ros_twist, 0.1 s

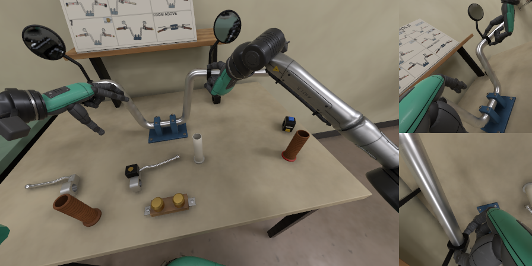R 632 110 258, 67 74 -4, -1 -5 -100, 16, tips 17 27 124, 14 72 125, 6 45 63, -10 43 55, -22 42 51. L 422 349 221, 44 -16 -89, -83 30 -47, 96, tips 15 10 124, 24 -103 125, 7 -103 125, -10 -40 66, -22 -39 60. Base. Head 14 34. Camera 167 20 460, 68 20 -71, 24 -97 -5

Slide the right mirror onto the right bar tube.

right_twist: {linear: {x: -0.003, y: 0.016, z: 0.000}, angular: {x: 0.00, y: 0.00, z: 0.00}}
right_gripper: {position: 0.001}
right_thumb: {thumb_x: 0.000, thumb_y: 0.000, thumb_z: 0.000}
right_index: {index_x: 0.000, index_y: 0.000, index_z: 0.000}
right_middle: {middle_x: 0.000, middle_y: 0.000, middle_z: 0.000}
right_ring: {ring_x: 0.000, ring_y: 0.000, ring_z: 0.000}
right_little: {little_x: 0.000, little_y: 0.000, little_z: 0.000}
left_twist: {linear: {x: 0.000, y: 0.000, z: 0.000}, angular: {x: 0.00, y: 0.00, z: 0.00}}
left_gripper: {position: 0.096}
left_thumb: {thumb_x: 0.000, thumb_y: 0.000, thumb_z: 0.000}
left_index: {index_x: 0.000, index_y: 0.000, index_z: 0.000}
left_middle: {middle_x: 0.000, middle_y: 0.000, middle_z: 0.000}
left_ring: {ring_x: 0.000, ring_y: 0.000, ring_z: 0.000}
left_little: {little_x: 0.000, little_y: 0.000, little_z: 0.000}
cmd_vel: {linear: {x: 0.000, y: 0.000}, angular: {z: 0.00}}
head: {pan: 0.00, tilt: 0.00}
